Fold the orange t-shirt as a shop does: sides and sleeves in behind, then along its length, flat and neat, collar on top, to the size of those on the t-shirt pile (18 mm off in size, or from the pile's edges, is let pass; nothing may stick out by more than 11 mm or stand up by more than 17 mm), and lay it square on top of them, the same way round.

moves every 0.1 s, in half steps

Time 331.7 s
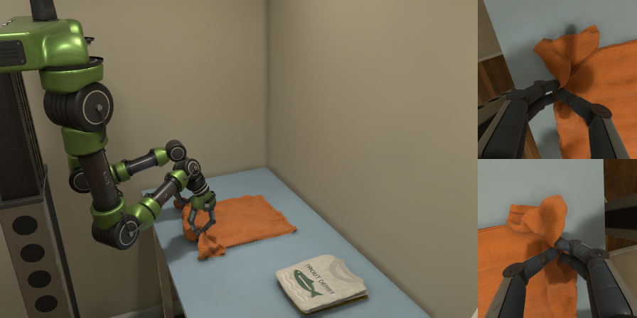C523 R459705571485597480406480473000t500494642i512506644m488506644e407657504 L438705627475597506597525503000t500506642i512494645m488493645e354657594

R499506502 L502504496498500499500
hold
hold
hold
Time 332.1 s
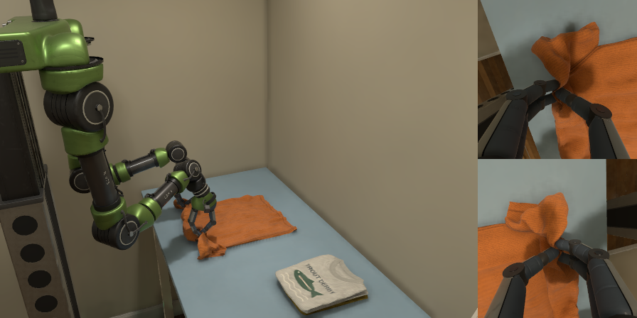C523 R459706572485597480406479473000t500494642i512506644m488506644e407657504 L439706626475597506597525502000t500506642i512494645m488493645e354657594

R498498499
hold
hold
R499498502 L500500500
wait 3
R499496497 L498494499
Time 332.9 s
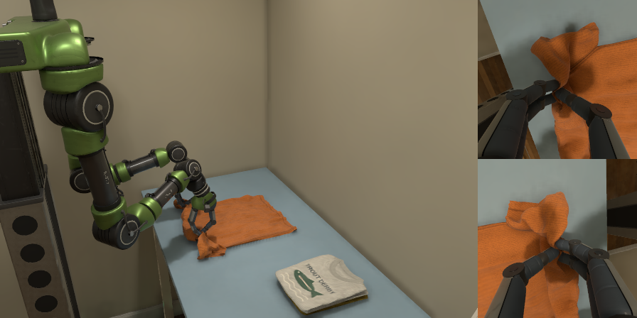C523 R459705572485597480406479473000t500494642i512506644m488506644e407657504 L439706626475597506597525502000t500506642i512494645m488493645e355657595

R500492496 L497488501
R502482492 L496480505502500501500
R501474487498500499500 L495472506
R503464484 L495462511
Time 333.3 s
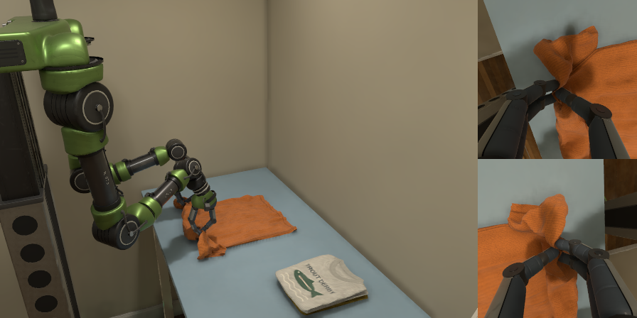C523 R459703571485597480406480473000t500494642i512506644m488506644e407657504 L439703627475597506597525503000t500506642i512494645m488493645e355657595

R504456482496500500500 L494456513502500501500
R506452483 L493452515504500502500
R506452483496500500500 L494452513503500503500
R505456485 L494454513
